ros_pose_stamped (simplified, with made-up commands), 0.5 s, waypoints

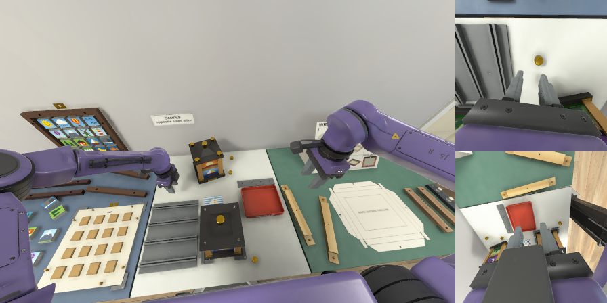R 350 -290 302, 1 1 -100, -100 1 -1, 38. L 513 205 61, 0 0 -100, 98 -19 0, 34. Base. Camera 129 -9 702, 67 -8 -74, -11 -99 0
right_pose: {position: {x: 0.3499, y: -0.2900, z: 0.3021}, orientation: {x: -0.703, y: 0.712, z: 0.000, w: 0.004}}
right_gripper: {position: 0.0376}
left_pose: {position: {x: 0.5131, y: 0.2051, z: 0.0609}, orientation: {x: 0.772, y: 0.636, z: 0.000, w: 0.002}}
left_gripper: {position: 0.0336}
base: {forward: 0.0000, left: 0.0000, turn_left: 0.000}

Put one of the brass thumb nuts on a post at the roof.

right_pose: {position: {x: 0.3500, y: -0.2900, z: 0.3020}, orientation: {x: -0.702, y: 0.712, z: -0.001, w: 0.004}}
left_pose: {position: {x: 0.5314, y: 0.2300, z: 0.0172}, orientation: {x: 0.771, y: 0.636, z: -0.002, w: 0.001}}
base: {forward: 0.0001, left: 0.0000, turn_left: 0.000}
